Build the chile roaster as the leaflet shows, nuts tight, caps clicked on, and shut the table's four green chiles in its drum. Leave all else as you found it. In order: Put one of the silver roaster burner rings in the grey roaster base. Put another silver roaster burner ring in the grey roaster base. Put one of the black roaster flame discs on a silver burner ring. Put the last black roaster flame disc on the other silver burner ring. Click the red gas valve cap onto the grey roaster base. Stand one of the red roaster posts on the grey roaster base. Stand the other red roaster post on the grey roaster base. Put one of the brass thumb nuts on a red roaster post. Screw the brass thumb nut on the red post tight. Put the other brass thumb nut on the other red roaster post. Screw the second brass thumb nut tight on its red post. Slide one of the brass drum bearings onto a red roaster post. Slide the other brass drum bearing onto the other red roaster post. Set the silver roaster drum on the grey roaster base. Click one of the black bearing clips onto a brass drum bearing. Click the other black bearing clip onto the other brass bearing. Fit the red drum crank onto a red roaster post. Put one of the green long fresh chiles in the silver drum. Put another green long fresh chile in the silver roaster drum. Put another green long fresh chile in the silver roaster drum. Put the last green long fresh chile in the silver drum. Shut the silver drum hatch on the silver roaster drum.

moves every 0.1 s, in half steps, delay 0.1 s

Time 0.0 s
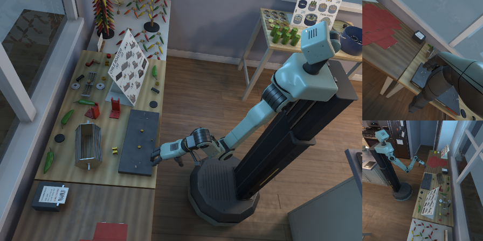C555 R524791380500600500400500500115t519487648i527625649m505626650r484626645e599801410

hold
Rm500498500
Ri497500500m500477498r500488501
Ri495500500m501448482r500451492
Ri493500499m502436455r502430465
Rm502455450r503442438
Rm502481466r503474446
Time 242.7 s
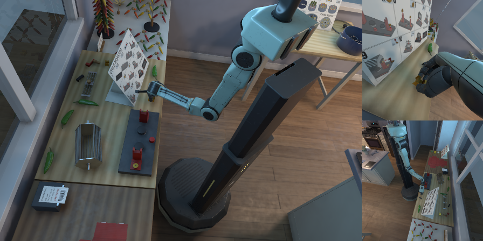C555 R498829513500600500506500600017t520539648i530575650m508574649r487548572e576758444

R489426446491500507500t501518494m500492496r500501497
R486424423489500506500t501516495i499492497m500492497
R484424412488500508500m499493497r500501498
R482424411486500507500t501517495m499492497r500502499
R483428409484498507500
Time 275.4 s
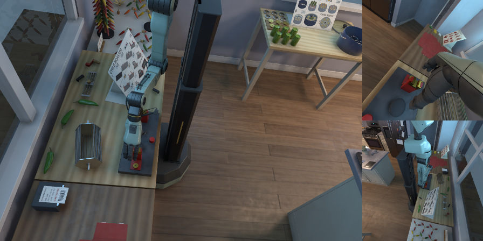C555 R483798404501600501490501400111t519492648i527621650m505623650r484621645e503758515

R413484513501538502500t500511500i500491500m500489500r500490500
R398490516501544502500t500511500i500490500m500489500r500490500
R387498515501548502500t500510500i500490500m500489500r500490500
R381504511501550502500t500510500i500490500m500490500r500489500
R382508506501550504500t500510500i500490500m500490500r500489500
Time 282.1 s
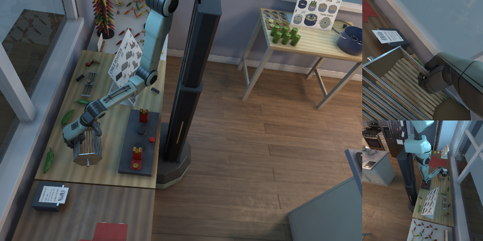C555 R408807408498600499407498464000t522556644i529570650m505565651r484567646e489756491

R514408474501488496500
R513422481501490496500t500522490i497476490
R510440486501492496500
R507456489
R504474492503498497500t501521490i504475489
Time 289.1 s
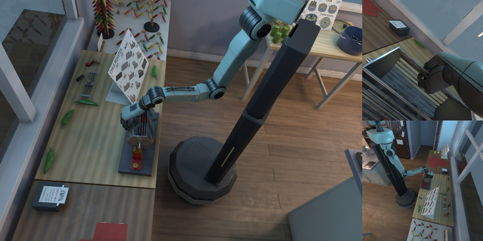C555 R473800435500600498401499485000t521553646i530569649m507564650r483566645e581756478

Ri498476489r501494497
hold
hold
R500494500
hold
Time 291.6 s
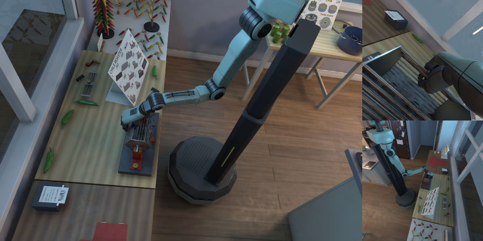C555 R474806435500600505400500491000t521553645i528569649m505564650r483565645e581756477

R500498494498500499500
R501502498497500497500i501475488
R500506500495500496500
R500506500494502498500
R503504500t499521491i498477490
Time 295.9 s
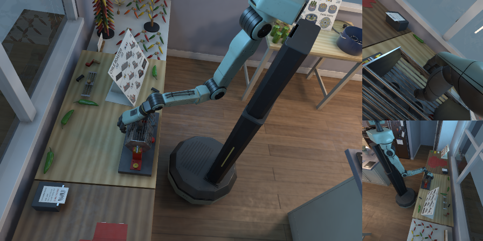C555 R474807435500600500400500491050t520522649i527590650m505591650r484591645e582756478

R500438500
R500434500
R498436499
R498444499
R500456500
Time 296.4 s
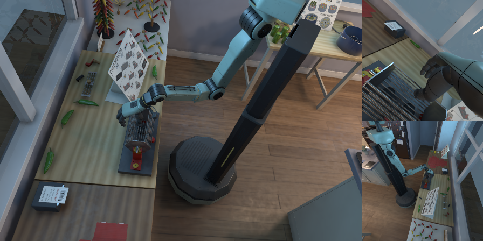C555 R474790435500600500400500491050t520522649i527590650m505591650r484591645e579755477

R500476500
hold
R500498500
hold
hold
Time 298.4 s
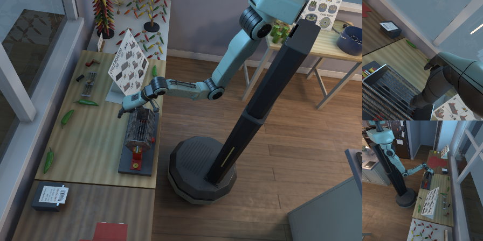C555 R475782442499600504400500494069t520498649i520619650m508552590r486548580e579755477

R516492615514512499500t500511500i500490500
R516498624514512499500t500505500i500490500
R517504626514510499500t500501500i500495500
R517508626517510499500t500511500i500493501m500500499r500500498
R518514625517512499500t499500500i499501500m501500500r500500499
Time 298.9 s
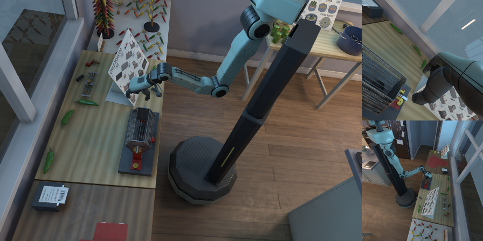C555 R480781475501599515400500504051t520509649i520604650m508552590r486548580e587757484

R519518623517514499500t500501500i500498499r500500501
R521526622518514497500t500497500i500501499m500500501r500500501
R521530622520516499500i500498500
R526540619521518497500t500513499i501488500m500500498r500500498
R528546613524518494500t499500500i500499500m500501500r501500500
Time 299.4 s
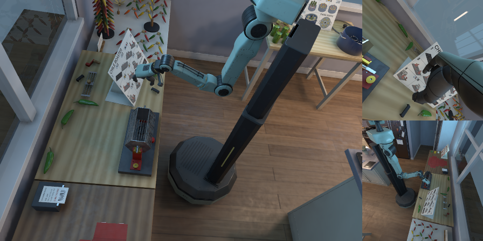C555 R486787509505595530402500518046t520512649i519602650m508552590r486548580e594758487

R535560603528522493500t500497500i500502500r500500501
R541574589532526491500m500500501r500500501
R545592567533526489500
R547604544532524491500
R538606520526520491500
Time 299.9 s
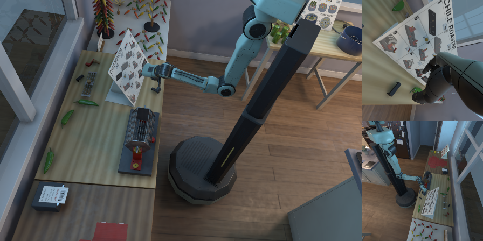C555 R497807534523584550408501539046t520511649i520601650m508553590r487548580e599758487

R523596507521516492500
R510570501514510493500
R503546500508506497500
R500522497
R501508498
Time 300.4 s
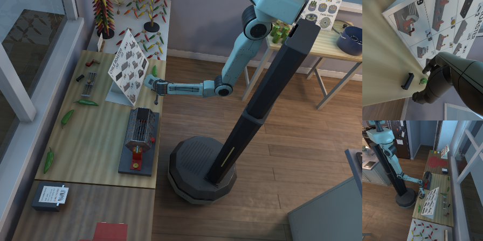C555 R502825536533574558413500550046t520511649i520601650m508553590r487548580e595758487

hold
hold
hold
hold
hold
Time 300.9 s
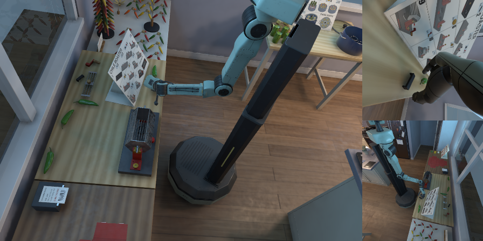C555 R502826536533574558413500550046t520511649i520601650m508553590r487548580e594758487

R501514498
R501530498
R500536500
R500532500
R501530498498500499500
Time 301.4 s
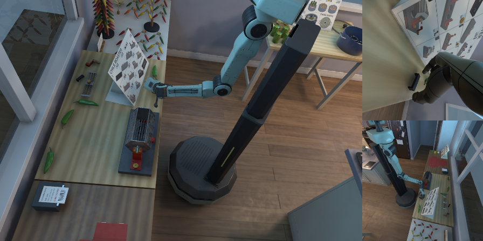C555 R502832536533574558413500550046t520511649i520601650m508553590r487548580e593758487

R501526498
R500514500
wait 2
Rt500502500i500499500
Rt500506500i500496500
hold
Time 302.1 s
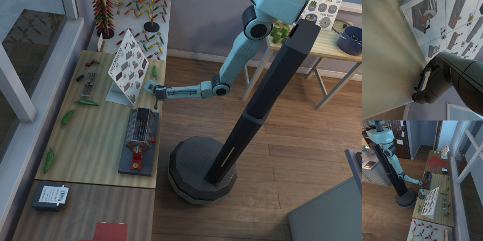C555 R503837536534574558413501550046t520511649i520601650m508553590r487548580e591758487

Rt500505500i500496500
Rt500504500i500495500
Rt500504500i500495500
Rt500504500i500495500
Rt500504500i500494500
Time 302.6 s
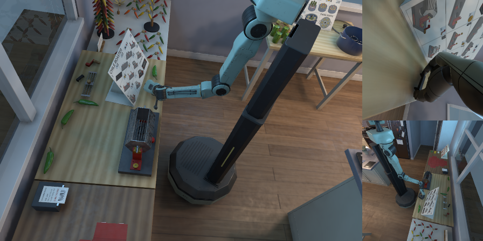C555 R503837536534574558413501550036t519519649i519594650m508553590r487548580e591758487

Rt501507499i501492499m500500499r500500499
Rt502522496i503477496m500500497r500500497
Rt503536490i505464489m500499496r500500496
Rt504540489i506461488m500500496
R500496500t504541488i507459487m500500496r500500497
R500480500m500500496r500500497
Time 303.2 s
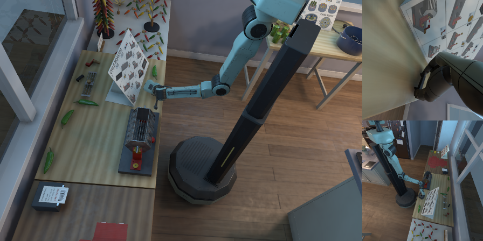C555 R503837536534574558413501550031t520521649i519590650m508552586r487549576e591758487

R500458500m500500496r500500497
R497434495i502459486m500500496r500501497
R493416486501498498500m500500496r500501497
R481404467503496500500
R470400449501494498500t506541487m500501497r500501497
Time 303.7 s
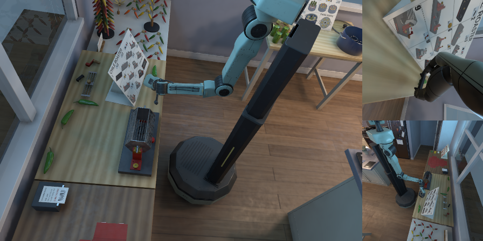C555 R501820533533574559413500549031t519522649i519590650m508552578r487550571e595758487

R463404433501494498500
R457412422501496498500
R453420414501496498500t503541487m500501499r500502498
R453428408500494497500
R453432402498494499500
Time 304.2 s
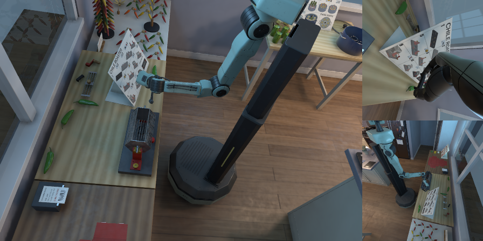C555 R490796513529573561410500543032t521522649i519591650m508554576r487552567e588757485

R455436399498494499500
R459440395500492500500
R462444392500490500500
R467448389498490499500
R473452386498490499500
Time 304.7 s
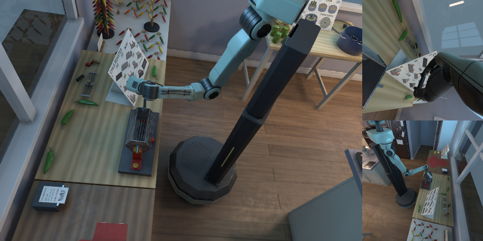C555 R479779485524574563407500536032t521522649i519591650m508554576r487552567e573754475

R480456384500490500500
R485458380500490500500
R491462380498490499500t502541488
R497466380497490500500
R505470379497488500500
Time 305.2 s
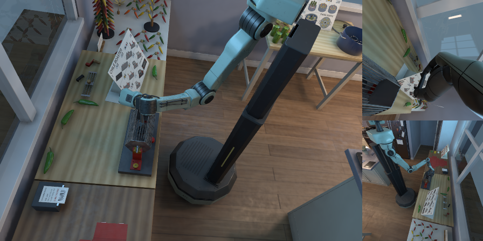C555 R474768453518573566404500526032t520522649i519590650m508554576r487552567e562746460

R514474379500488500500
R519478378499488502500
R525486381497486500500
R531510386497486500500
R533538396497486500500
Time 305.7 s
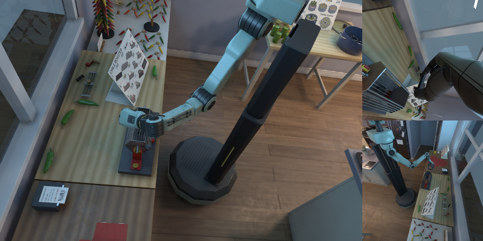C555 R479763419509574567401499514032t520522649i519590650m508554576r487552567e560738443

R529574422498490499500t502541488
R521602449498492499500
R511608472
R505598488
R501574496497498497500
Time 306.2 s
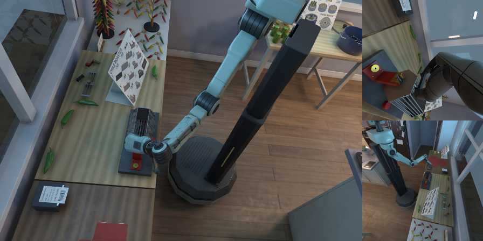C555 R484785403505573568400500507032t519522649i519590650m508554576r487552567e563735434

R501550498
R500530500
R500522503
R499512502
hold
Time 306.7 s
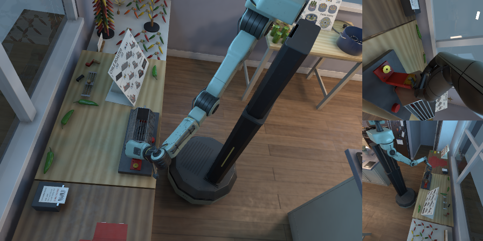C555 R485796402505574567400501506032t519522649i519590650m508554576r487552567e562734433

R500500500
hold
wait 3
R500508500498504499500
R503514500498508499500
R503512500
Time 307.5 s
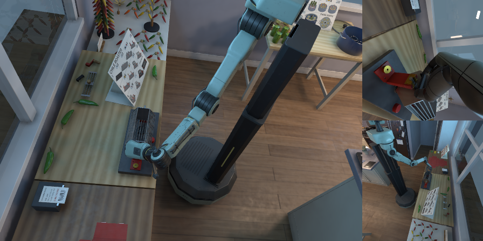C555 R485797402506574567400501507032t519522649i519590650m508554576r487552567e562733433

R501510498
R500508500
R500508500499500502500
R500512500
R502518501
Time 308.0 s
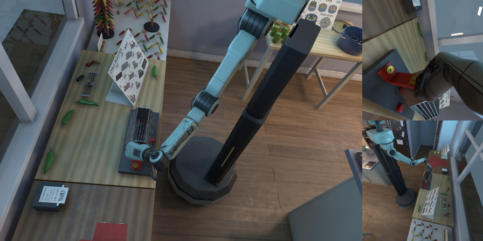C555 R485800402507575566400501510032t519522649i519590650m508554576r487552567e561731431

hold
R500504500
hold
hold
hold
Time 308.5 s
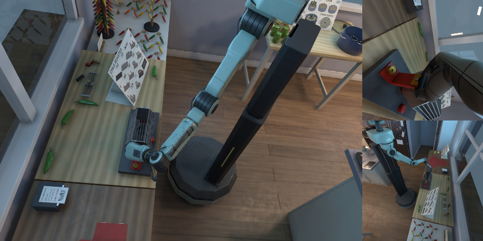C555 R485802402507575566400501510032t518522649i519591650m508554576r487552567e560731431

R500508500
R500516500
R502522501
R502524501
R500524503
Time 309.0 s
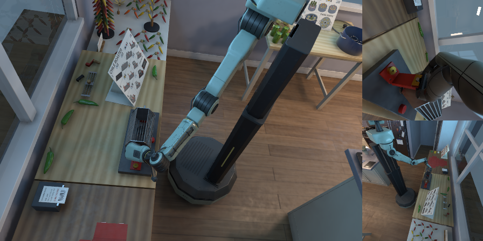C555 R485803402507575566400500510031t513522648i519591650m508554576r487552567e559729429

hold
R502522504
hold
R502520504
R502512504
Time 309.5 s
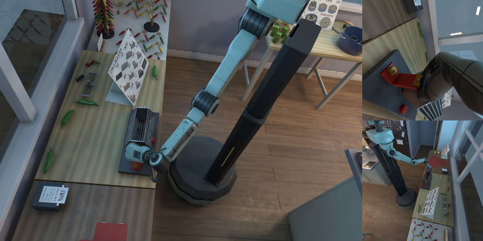C555 R485804402507575566401500510031t511522648i519591650m508554576r487552567e559728428

R502506504
R502500504
R502494504
R500494503
hold
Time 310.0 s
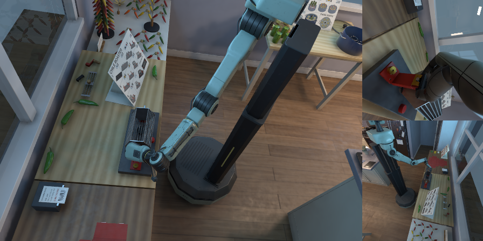C555 R485803402507575566400501510032t515522649i519590650m508554576r487552567e560731430

Rt505541487
hold
hold
R500504500t504541488
R502508501
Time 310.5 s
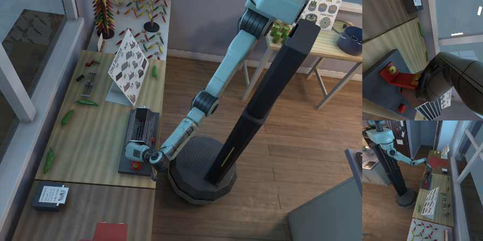C555 R485802402507575566400501510032t516522648i519590650m508554576r487552567e560731431

hold
hold
hold
R500502500t504531493i505468492
Rt501511499i501489499
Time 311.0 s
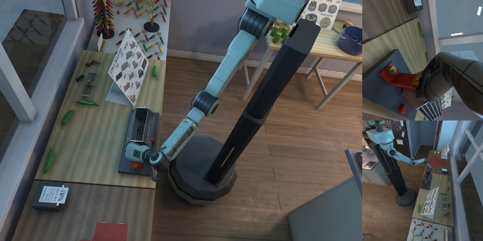C555 R485803402507575566400501510032t514522648i519591650m508554576r487552567e560730430

Rt501500500i500501500
R502500501t501500500
Rt501500500i500501500
Rt500499500
R499500502t500498500i500502500
